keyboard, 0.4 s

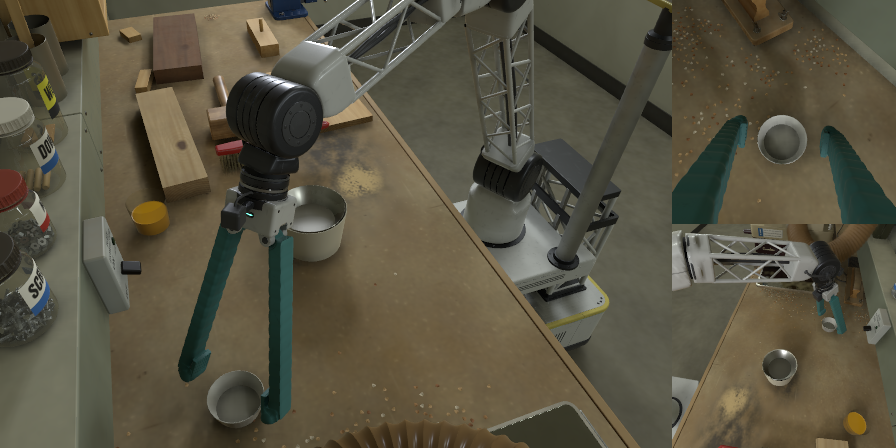R -157 714 394, -20 90 -39, -89 1 46, 122. Camera 775, 0 69 72, 100 0 0

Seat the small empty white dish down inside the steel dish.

> a2 f10 s5 x14
